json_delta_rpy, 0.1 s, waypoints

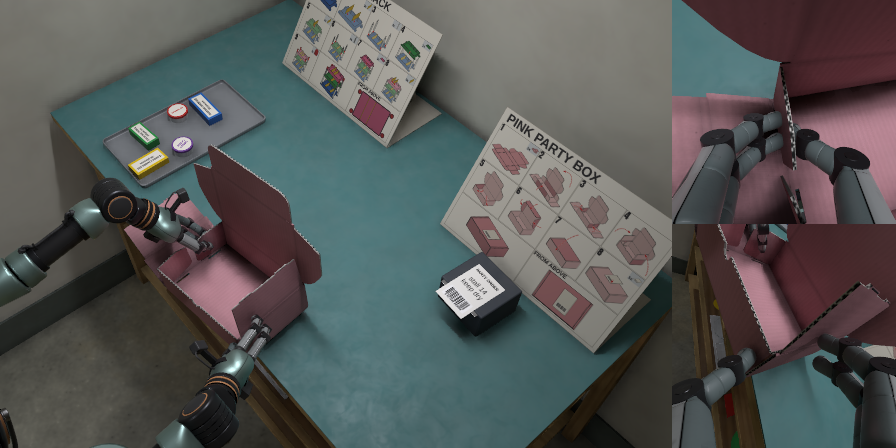R 484 -127 97, 65 60 -48, 70 -23 67, 56, tips 0 -36 145, 12 39 146, -12 35 146. L 563 142 42, 56 -27 -78, -16 -96 22, 0, tips 0 8 144, 12 -8 146, -12 -6 146. Base. Camera 211 -714 1231, 40 48 -79, 77 -64 0

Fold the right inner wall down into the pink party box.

{"right": {"position": {"x": 3.4, "y": 0.4, "z": -0.6}, "rotation": {"roll": -0.1, "pitch": 0.0, "yaw": 0.1}, "grip": 0.62, "thumb": {"thumb_x": 0.0, "thumb_y": -15.1, "thumb_z": 0.4}, "index": {"index_x": 0.0, "index_y": 10.0, "index_z": 0.5}, "middle": {"middle_x": 0.0, "middle_y": 14.6, "middle_z": 0.5}}, "left": {"position": {"x": -0.7, "y": -1.2, "z": -4.7}, "rotation": {"roll": -0.1, "pitch": 0.5, "yaw": -0.4}, "thumb": {"thumb_x": 0.0, "thumb_y": -21.5, "thumb_z": -12.5}, "index": {"index_x": 0.0, "index_y": 15.4, "index_z": -6.4}, "middle": {"middle_x": 0.0, "middle_y": 16.9, "middle_z": -8.1}}, "base": {"forward": -0.3, "left": -0.4, "turn_left": 0.0}}
